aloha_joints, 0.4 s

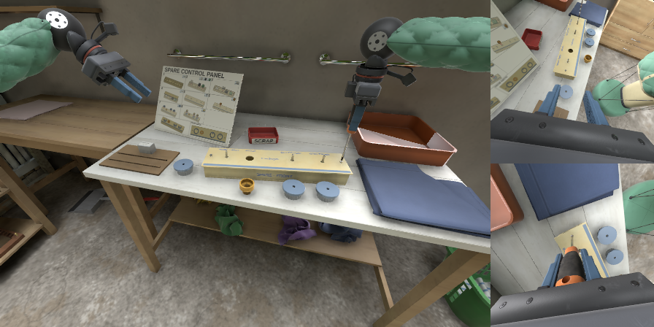R joints 122 53 -109 110 110 -90 -21, 710 -267 194, 0 0 -100, -97 26 0, 33. L joints 92 70 -69 106 132 -82 -48, 687 341 272, 0 -71 -71, -100 -1 0, 44. Torso joints 444. Base. Camera 148 8 439, 81 6 -59, 8 -100 0
[1.605, 1.221, -1.202, 1.848, 2.295, -1.427, -0.840, 0.40, 2.123, 0.920, -1.895, 1.916, 1.913, -1.576, -0.367, 0.30, 0.444, 0.000, 0.000, 0.000]

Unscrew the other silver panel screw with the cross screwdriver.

[1.604, 1.222, -1.202, 1.848, 2.295, -1.426, -0.840, 0.40, 2.185, 0.907, -1.978, 1.913, 1.938, -1.535, 0.523, 0.00, 0.445, 0.000, 0.000, 0.000]
